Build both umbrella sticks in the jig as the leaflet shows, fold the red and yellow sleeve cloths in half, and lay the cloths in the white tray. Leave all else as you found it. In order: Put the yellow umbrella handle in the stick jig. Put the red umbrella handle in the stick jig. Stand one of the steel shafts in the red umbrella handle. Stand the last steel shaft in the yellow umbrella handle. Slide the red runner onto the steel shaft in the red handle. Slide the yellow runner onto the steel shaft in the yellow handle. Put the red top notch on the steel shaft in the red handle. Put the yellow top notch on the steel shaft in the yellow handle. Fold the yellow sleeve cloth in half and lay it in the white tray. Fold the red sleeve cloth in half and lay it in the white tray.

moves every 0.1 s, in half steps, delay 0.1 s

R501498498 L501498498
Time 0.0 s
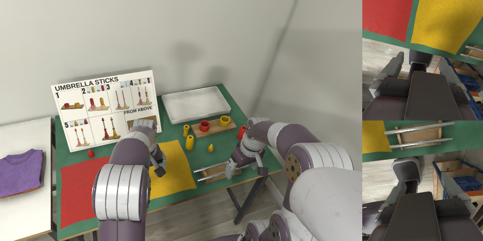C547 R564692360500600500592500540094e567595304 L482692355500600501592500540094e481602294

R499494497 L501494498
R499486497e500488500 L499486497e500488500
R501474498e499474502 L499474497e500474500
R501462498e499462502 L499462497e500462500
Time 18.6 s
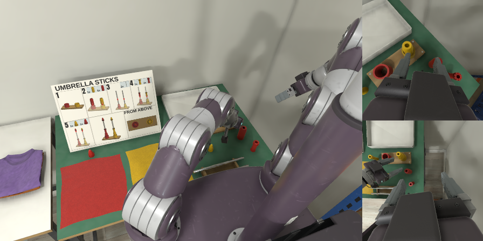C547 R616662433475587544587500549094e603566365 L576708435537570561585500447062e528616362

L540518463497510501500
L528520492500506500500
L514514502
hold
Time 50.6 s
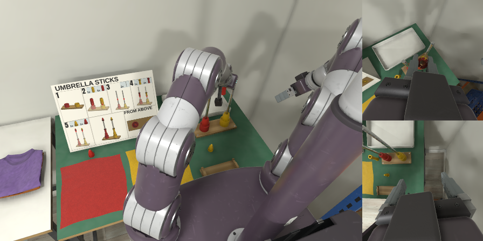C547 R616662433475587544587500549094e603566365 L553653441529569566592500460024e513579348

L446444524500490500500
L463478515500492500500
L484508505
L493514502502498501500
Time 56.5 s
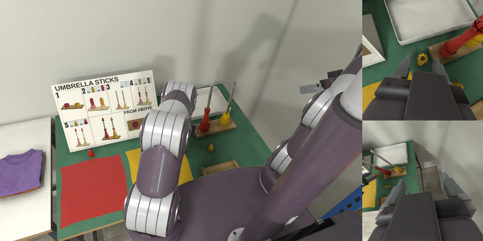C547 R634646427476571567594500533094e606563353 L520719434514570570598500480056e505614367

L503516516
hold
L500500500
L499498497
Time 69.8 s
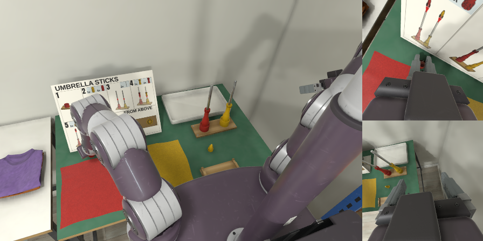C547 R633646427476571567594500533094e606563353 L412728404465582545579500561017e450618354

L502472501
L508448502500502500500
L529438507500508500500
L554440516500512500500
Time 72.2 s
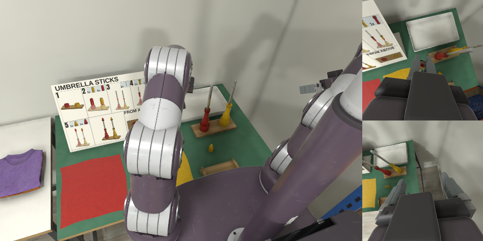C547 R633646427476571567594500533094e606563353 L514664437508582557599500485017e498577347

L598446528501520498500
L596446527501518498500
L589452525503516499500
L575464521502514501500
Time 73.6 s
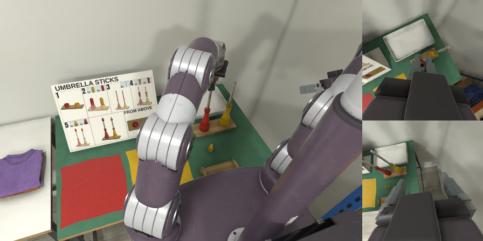C547 R633646427476571567594500533094e606563353 L543653445519582554595500467017e510581353

hold
hold
L498508499
L497520501
L497524501
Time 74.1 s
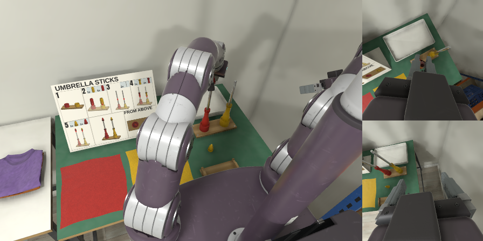C547 R633646427476571567594500533094e606563353 L543653446519582554595500467017e510581353

L499522497
L499512496
hold
L499498497
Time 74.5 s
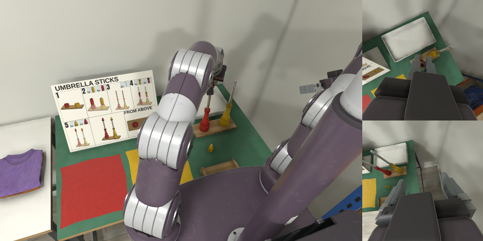C547 R633646427476571567594500533094e606563353 L543658446519582554595500467017e510583355

hold
hold
L499506497
L499512497
L499514497
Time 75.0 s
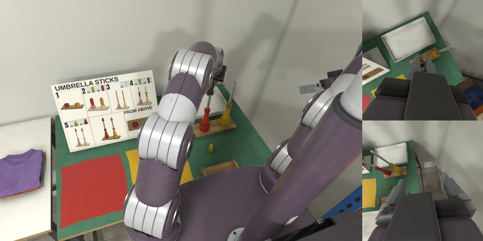C547 R633646427476571567594500533094e606563353 L543659446519582554595500467017e511583355

L499512497
hold
hold
L499502497500500500533
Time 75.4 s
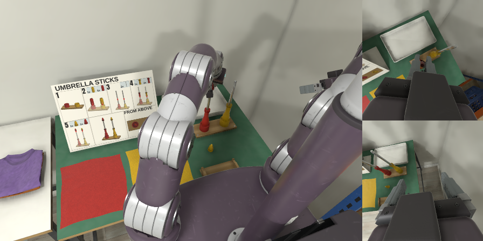C547 R633646427476571567594500533094e606563353 L543661446519582554595500467017e511585355

L499502497
hold
hold
L497492495
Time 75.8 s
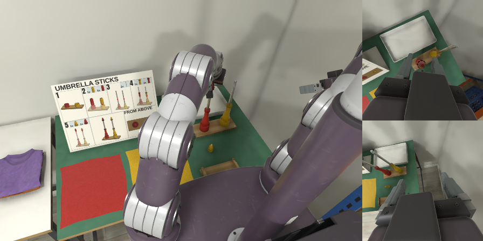C547 R633646427476571567594500533094e606563353 L543662446519582554595500467050e511585356

L494472485
L491456476
L493472464500502500500
L495506452
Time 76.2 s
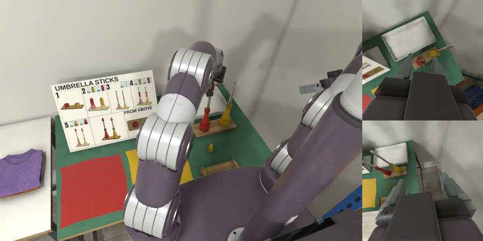C547 R633646427476571567594500533094e606563353 L542657444519582554595500467050e510581352

L500546449500504500500
L504576449500504500500
L504590449500504500500
L504588449500504500500
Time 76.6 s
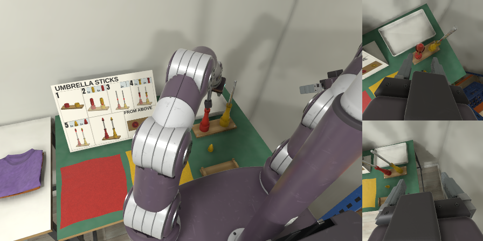C547 R633646427476571567594500533094e606563353 L542665434520582554594500465050e510580348

L504588449500506500500
L505588447500506500500
L503590446500506500500
L504588449500504500500
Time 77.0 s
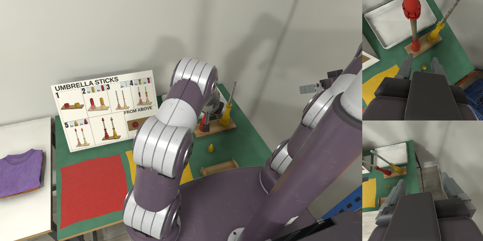C547 R633646427476571567594500533094e606563353 L544685423522582553592500461050e512586350

L505590447500506500500
L506588449500506500500
L506580458500506500500
L504570468
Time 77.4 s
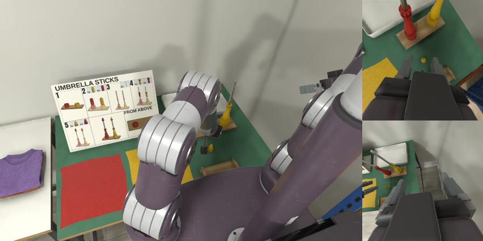C547 R633646427476571567594500533094e606563353 L545705413524582552591500458050e516597353

L506554487
L507536504500502500500
L504518506
hold
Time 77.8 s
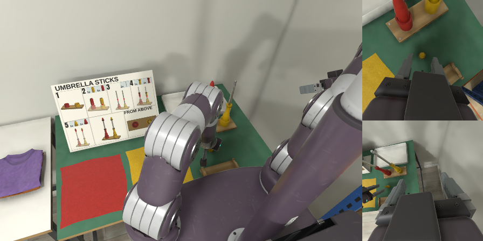C547 R633646427476571567594500533094e606563353 L546717410525582552590501456050e519606356

hold
hold
L503512505
L506526513
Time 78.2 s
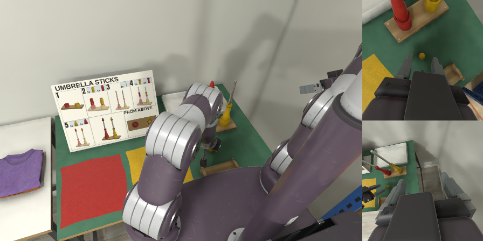C547 R633646427476571567594500533094e606563353 L547718410525582552590500456050e519607356

L508532515
L508528515
L506524515
L503518509
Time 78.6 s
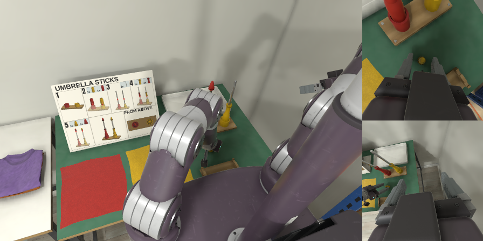C547 R634646427476571567594500533094e606563353 L549725414525582552590500456050e521614359

L501510504
L500502500
hold
hold
L499498497500500500460
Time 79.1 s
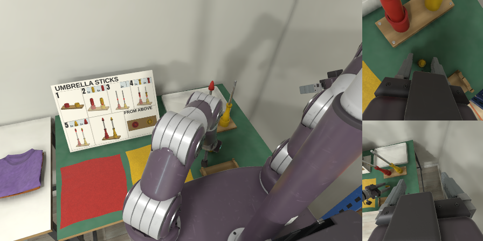C547 R633646427476571567594500533094e606563353 L549727415525582552590500456050e521617360

L499498497500500500460
L498498499501500498460
L498498499501500498480
hold
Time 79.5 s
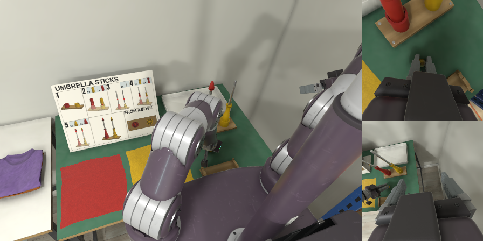C547 R633646427476571567594500533094e606563353 L549727415526582552590500456017e521617360

hold
L501486498
L500462500
L501442504499500502500
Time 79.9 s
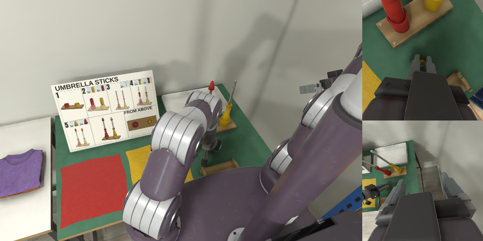C547 R633646427476571567594500533094e606563353 L549725415526582552590500456017e521616360

L506432515499502502500
L514426528
L520416540
L523412545
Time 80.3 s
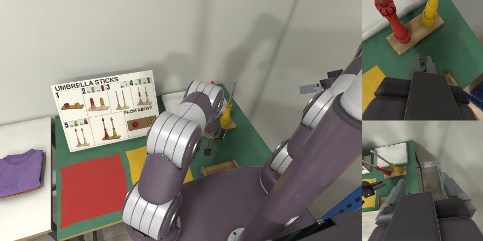C547 R633646427476571567594500533094e606563353 L551710420525582551589501455017e520606357

L524412548
Re502502501 L524410548e504454508
L525410546
L525412546
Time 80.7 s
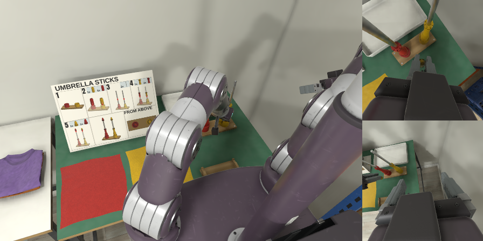C547 R633646427476570567594500534094e606563353 L557691430525582551589500455017e520596357

L522412547
L522410547501500498500
L523412545
L525410546
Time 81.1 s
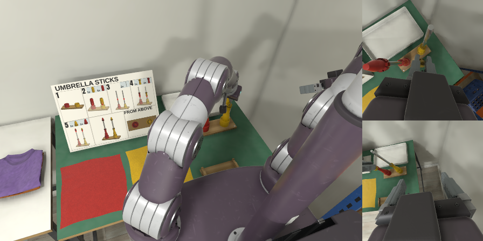C547 R633646427476571567594500533094e606563353 L562672441526582551589500455017e520590357

L525410546
L523416545
L520426540
L515452530
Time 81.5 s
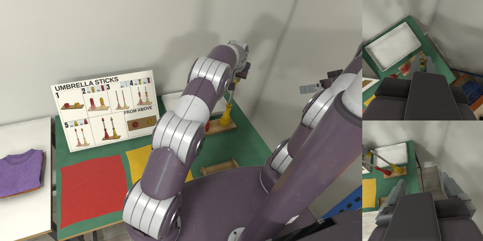C547 R633646427476571567594500533094e606563353 L568654451526582551589500455017e522591360

L509492518
L504514506
hold
hold
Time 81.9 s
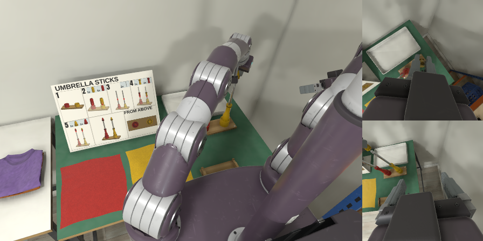C547 R633646427476571567594500533094e606563353 L570652455526582551589500455017e523596364

hold
hold
L497510495
L496520492
L496522492
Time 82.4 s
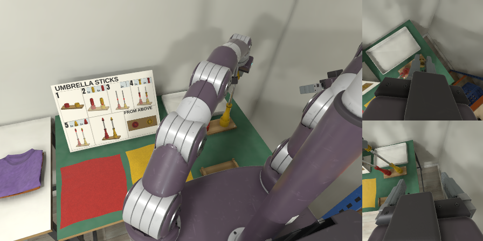C547 R633646427476571567594500533094e606563353 L570653454526582551589500455017e523596364

L497518495
L497512495
hold
L499498497
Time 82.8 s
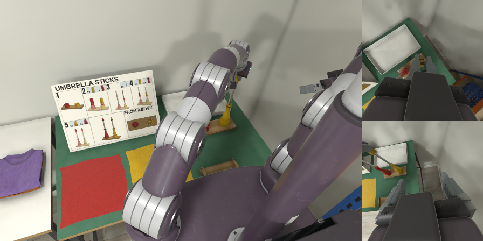C547 R633646427476571567594500533094e606563353 L569658454526582551589500455017e523597364

hold
hold
L499504497
L499512497
L499514497
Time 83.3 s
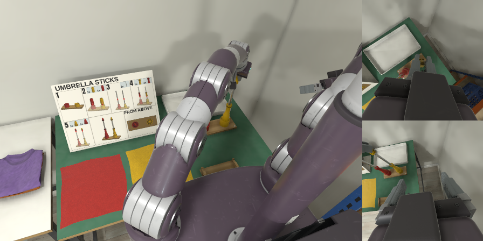C547 R633646427476571567594500533094e606563353 L570659454526582551589500455017e523597364

L499512497
hold
hold
hold
